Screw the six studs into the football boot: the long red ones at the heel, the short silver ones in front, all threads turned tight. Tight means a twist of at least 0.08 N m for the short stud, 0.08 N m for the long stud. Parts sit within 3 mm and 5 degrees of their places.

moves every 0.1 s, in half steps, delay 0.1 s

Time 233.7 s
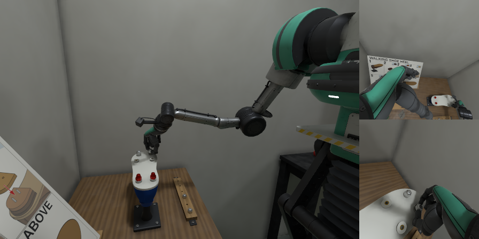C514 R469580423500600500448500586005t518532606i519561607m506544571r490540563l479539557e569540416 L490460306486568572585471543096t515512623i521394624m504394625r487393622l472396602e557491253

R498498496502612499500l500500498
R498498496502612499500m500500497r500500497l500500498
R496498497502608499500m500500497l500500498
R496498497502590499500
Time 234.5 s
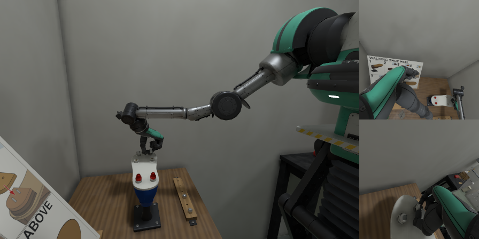C514 R469579423499600502564499576005t517533606i518562608m507544566r490541558l479540553e538521395 L490460306486568572585471543096t515512623i521394624m504394625r487393622l472396602e557491253

R501500502500446500500t500497501i500502500
R503500501498416501500t500497501i500502500e579574527
R501500502498396501500t500497500i499503500
R502500504500386500500m500500501r500500501
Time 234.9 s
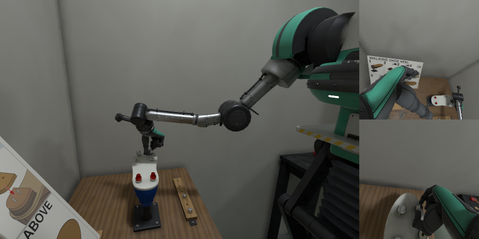C514 R469579423500600501522499598009t517529607i518564608m507544566r491541559l479540554e547530398 L490460305486568572585471543096t515512623i521394624m504394625r487393622l472396602e557491253

R502500504500384500500m500500503r500500502l500500502
R501500502498384501500t500499500i500501500m500500505r500500504e587524587
R499500503498384501500m500500505r500500504
R499500503498384501500m500500504r500500504l500500502
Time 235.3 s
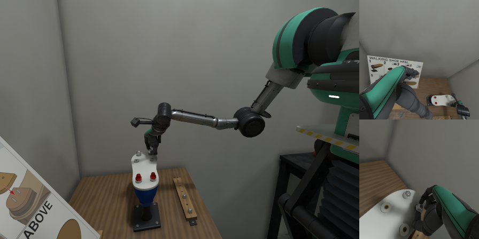C514 R469580423501600501440499580012t517528606i517566608m507544570r491540562l478540556e567540413 L490460306486568572585471543096t515512623i521394624m504394625r487393622l472396602e557491253

R497498504498388501500t500503501i500497500m500500503r499500503l501499504
R497498504498406501500t501505500i501495499e525462586
R497496504496430502500i501495500
R497498504496462502500i501495500
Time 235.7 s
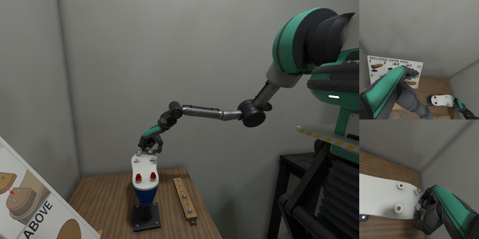C514 R469580423501600503401500517008t517531607i518563608m507544574r490540566l479539559e576535432 L490460306486568572585471543096t515512623i521394624m504394625r487393622l472396602e557491253

Rt500502500i499500500
Rt500498500i500499499
Rt500500499i501497498m500500499l500500499
Rt500503498i501493497m500500497r500500497l500500497
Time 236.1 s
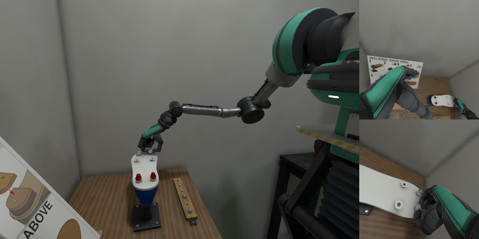C514 R469579423500600502400500506006t518531606i518562608m507544574r490540566l479539560e577532436 L490460306486568572585471543096t515512623i521394624m504394625r487393622l472396602e557491253

Rt500506497i501492496
Rm500500497r500500497
R501498502t501507497i502491496m500500497r500500497l501501497
Rm500500497
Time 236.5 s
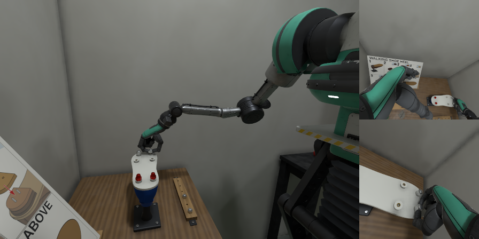C514 R469580423500600501400500507005t518532606i518561608m507544571r490540563l479539557e577532436 L490460306486568572585471543096t515512623i521394624m504394625r487393622l472396602e557491253

Rm500500497r500500497
R501500502t500506497m500500497r500501497l500500498
hold
R501500502500514500500m500500497r500501497l500501498
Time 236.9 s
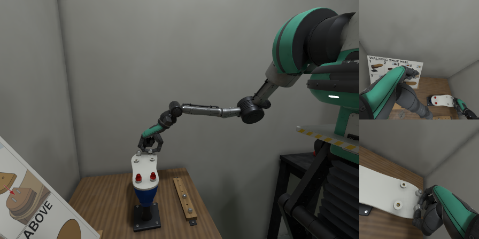C514 R469580423500600501400500507004t518533606i519560608m507544567r490541559l479540554e577532436 L490460306486568572585471543096t515512623i521394624m504394625r487393622l472396602e557491253

R501500502500540500500
R501500502500568500500
R501500502500594500500m500501498r500501499l500501499
R503500501500610500500
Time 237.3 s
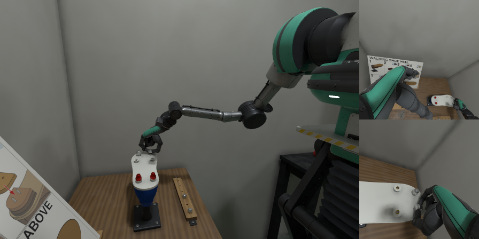C514 R469579423500600501409499542004t519532606i519560608m507544564r490541557l479541552e576536430 L490460306486568572585471543096t515512623i521394624m504394625r487393622l472396602e557491253

R502500499502616499500
R500500500502618499500r500501499
R500500500502616499500e411474418
R500500500500616500500
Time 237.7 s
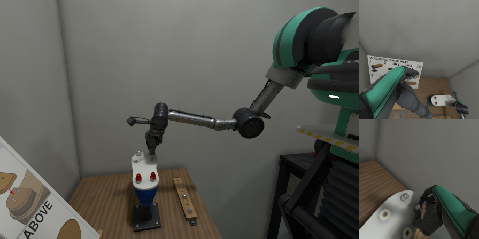C514 R469579423499600501473499596005t518532606i519560608m507545563r490542556l478542551e564540409 L490460305486568572585471543096t515512623i521394624m504394625r487393622l472396602e557491253

R500500500500616500500
R500500500499604498500
R500500500499582498500
R500500500499554498500t500503498i500496498
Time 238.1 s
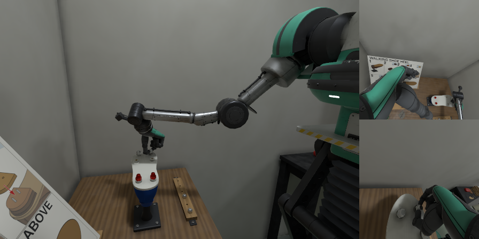C514 R469579423499600501551499586005t518532606i519560608m507545563r490543556l478542551e544528396 L490460305486568572585471543096t515512623i521394624m504394625r487393622l472396602e557491253

R500500500500524500500t501500500i500499500
R501500502500492500500t500499500i500501500
R501500502500462500500t500498500i500502500
R500500504498432501500t500497501i500502500
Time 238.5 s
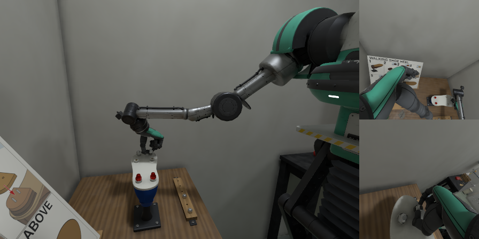C514 R469579423499600502559499581006t518531606i519561608m507545563r490543556l478542551e538522395 L490460306486568572585471543096t515512623i521394624m504394625r487393622l472396602e557491253

R502500504498406501500t500496501i500503500e585574535
R501500502500392500500t499495500i499505499m500499504r500500503l501498502
R502500499500386500500t498496499m500499506r500499504l501497503
R500500500500386500500r500498507l500498505
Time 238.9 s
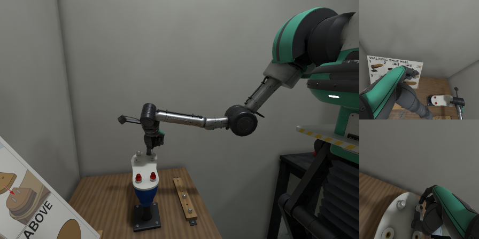C514 R469579423500600501492499600013t518526607i518565608m507544565r490542558l479541552e555535402 L490460306486568572585471543096t515512623i521394624m504394625r487393622l472396602e557491253

R500500500498386501500t500501500m500500506e581516588
R498500501498386501500m500500506r500500503l500500503
R498498501498386501500r500500502
R499498503498398501500r500499503l501500503
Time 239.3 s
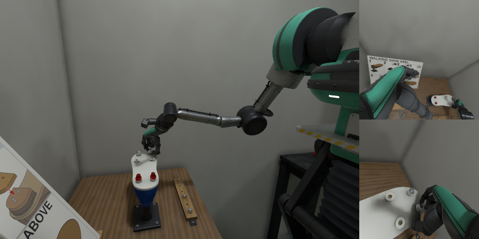C514 R469580423501600502420499560014t517526607i517567607m507544573r490541563l478539557e572540419 L490460306486568572585471543096t515512623i521394624m504394625r487393622l472396602e557491253

R497496504496418502500t500503499i500497499r500499502
R496496502496446502500t500502500i500498501r500500502
R498498501t500504500i500496501l500500501
Ri500496501
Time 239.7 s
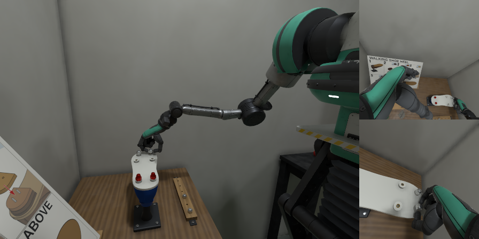C514 R469580423500600502401500512011t518529606i517565608m507544574r490540566l479539559e577534434 L490460306486568572585471543096t515512623i521394624m504394625r487393622l472396602e557491253

Rt500503500i501495500
R500500500500514500500t500502500i501494500
R501500502500538500500t500502500i500499500
R502500499500566500500t500501500i500499499
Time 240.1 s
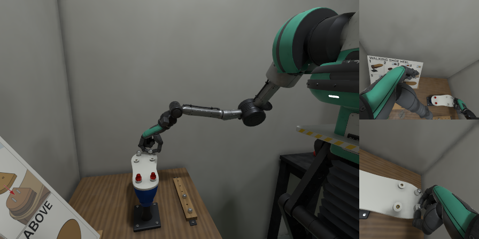C514 R469580423500600501402500519005t517532607i518561609m507544574r490540566l479539560e577534433 L490460306486568572585471543096t515512623i521394624m504394625r487393622l472396602e557491253

R502500499500594500500t500501499i500496498r500500499l500500499
R501500497500610500500t501504497i501493496m500500497r500500497l500500497e452522412
R501498497502614499500t501506497i502491496l501500497
R501498497504614498500t501506497m500500497r500500497
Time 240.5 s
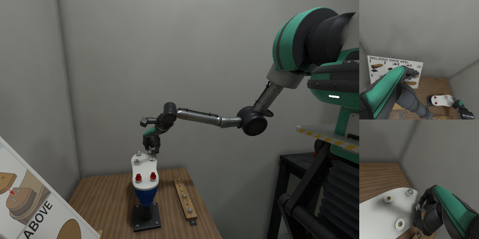C514 R469580423500600500437500578004t517532606i518560608m507544572r490540565l479539558e572540418 L490460306486568572585471543096t515512623i521394624m504394625r487393622l472396602e557491253

R498498496504614498500t501507497m500500497r500500497l501501497
R498498496502614499500i501492497m500500497
R496498497502614499500m500500497r500500497
R496498497502602499500m500500497r500500497l500500498
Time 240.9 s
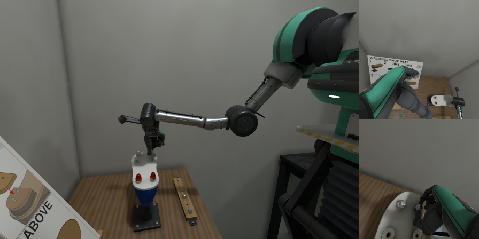C514 R470580423499600500517500599004t517533606i519559608m507544569r490540561l479540555e554535400 L490460306486568572585471543096t515512623i521394624m504394625r487393622l472396602e557491253

R497498499502582499500
R497498499502554499500t501503498i501496498m500500499r500500499
Rt500499500i500499500m500500502r500500502l500500501
R499496503500492500500i500501500m500500502r500500502
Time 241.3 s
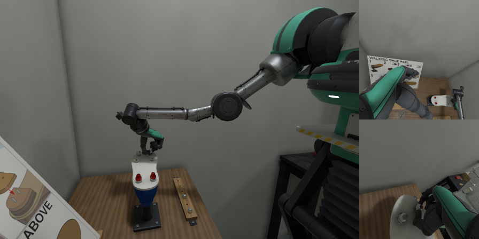C514 R469580423499600502564499577004t517533606i518560608m507544566r491540559l479540553e538522395 L490460306486568572585471543096t515512623i521394624m504394625r487393622l472396602e557491253

R499498503500462500500t500497501
R499500503499432498500t500497500i500502499
R501500502497406499500t500497500i500502499e585572535
R502500504498390501500t500497500i499506499m500500502r500500502l500500502
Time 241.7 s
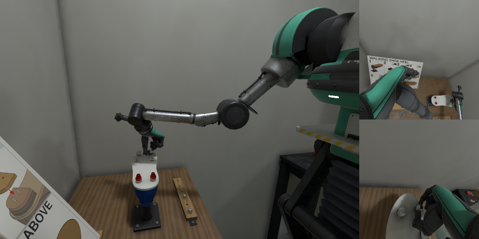C514 R469579423500600501532499595008t517530607i518562608m507544568r491540561l479540554e545528396 L490460306486568572585471543096t515512623i521394624m504394625r487393622l472396602e557491253

R504500503500384500500m500500504l500500503
R501500502500384500500i499503500m500500505
R499500503498384501500r500500502e583514592
R499500503498384501500l500500502
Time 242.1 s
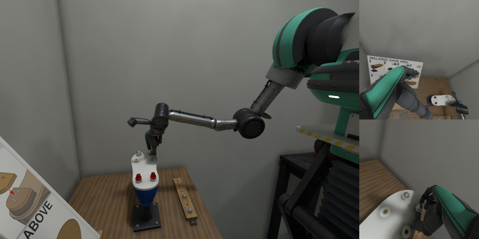C514 R469580423501600501449499586013t517527607i517567608m507544573r491540563l479540557e565540409 L490460306486568572585471543096t515512623i521394624m504394625r487393622l472396602e557491253

R499498503498384501500r499500502
R497498504498396501500t501505500i501495500m499500501r499500502l500499502
R497498504496416502500
R497498504496446502500i501495500r500500501
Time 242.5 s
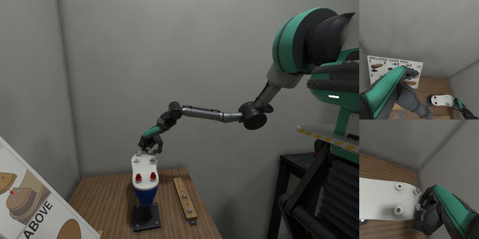C514 R469580423501600503403500523010t517529607i518565608m506544574r490540565l478539559e576537429 L490460306486568572585471543096t515512623i521394624m504394625r487393622l472396602e557491253

R497498504496478502500
R499498503498496501500i499500500
Rt500497499i500499499
Rt500500498i501496498m500500499r500500499l501500499
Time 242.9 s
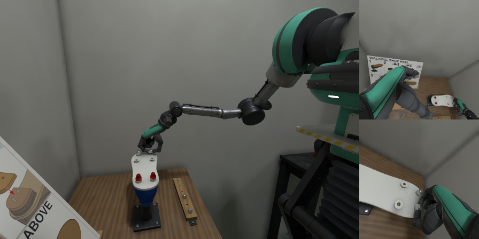C514 R469580423500600502400500506006t518532607i518563608m506544574r490540566l478539560e577534435 L490460306486568572585471543096t515512623i521394624m504394625r487393622l472396602e557491253

R499500503498516501500t500505497i501492497m500500497r500500497l501500497
R501500502498540501500t500507497i501491496
R502500499500568500500m501500497r500500497
R502500499502596499500t500506498i501492497m500500497r500500497l501501497e473530424
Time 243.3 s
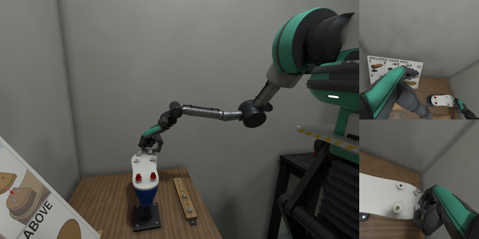C514 R469580423500600500403500526005t518532605i518561607m506544571r490540563l479539557e577535432 L490460306486568572585471543096t515512623i521394624m504394625r487393622l472396602e557491253

R502500499502612499500m500500497
R502500499500616500500m500500497r500500497
R501502497500616500500m500500497r500501497l500500498
R499502498502618499500
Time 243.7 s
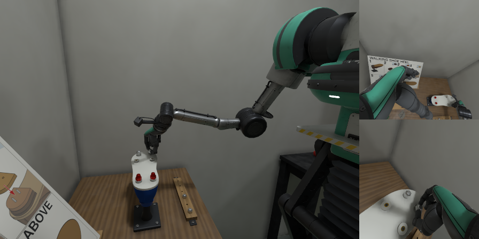C514 R469579423499600500453500588004t518532606i518560608m506544568r490540560l479540554e569540413 L490460305486568572585471543096t515512623i521394624m504394625r487393622l472396602e557491253

R499502498501618497500m500500497r500501498l500500498
R497502499501616497500
R497502499501604497500m500501497r500501498l500501499
R497502499499584498500
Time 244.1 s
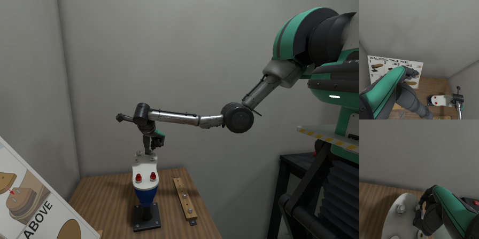C514 R469579423499600501536499593004t517532606i518560608m506544564r490541558l479540552e549532397 L490460305486568572585471543096t515512623i521394624m504394625r487393622l472396602e557491253

R498500501500554500500t501503499i501496498m500500499r500500499
R498500501500524500500t500499500i500499500m500499501r500499501l500499501
R499500503499492498500i500501500m500499502
R499500503499462498500t500498500i500502500r500500501
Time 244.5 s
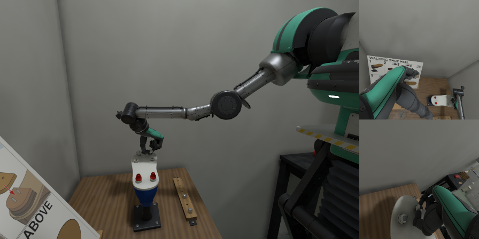C514 R469579423499600501564499577005t517532606i518561608m506544564r490541557l478540552e537521394 L490460306486568572585471543096t515512623i521394624m504394625r487393622l472396602e557491253

R501502502498434501500t500497501i500502500e563562517
R501502502498408501500t500497500i500503500
R504500503500392500500t500496500i500504500
R503500501500386500500t500498500m500500501r500500501
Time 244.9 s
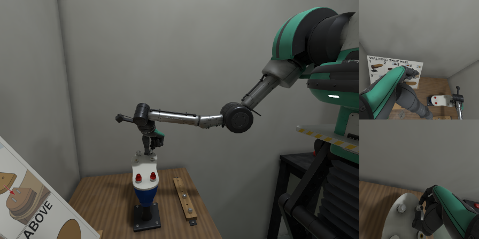C514 R469580423500600501513499599010t517529606i518564608m506544565r491541558l478540553e549532398 L490460306486568572585471543096t515512623i521394624m504394625r487393622l472396602e557491253

R501500502498386501500t500499500i499502500
R499500503498388501500i499501499m500500504r500500502l500500503e583520587
R499498503498388501500m500500506
R499500503498386501500m500500506r499501504
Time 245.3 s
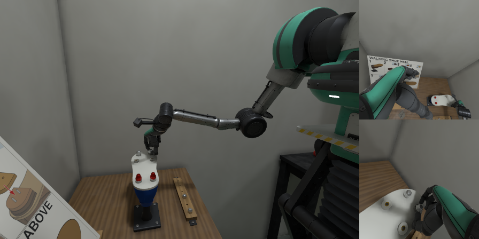C514 R469580423501600501434500575013t517527606i517567608m506543567r491541559l478540554e568540413 L490460306486568572585471543096t515512623i521394624m504394625r487393622l472396602e557491253

R497498504499398503500t500501500i500498500m500500506r499499506l501499505
R498496505497420504500t501504499i501496499m500500502r500500504l501500503
R497496504496448502500t501505500i501495500m500500502r500499504l501500503
R497498504t500504500i500495500l500500501e501484526
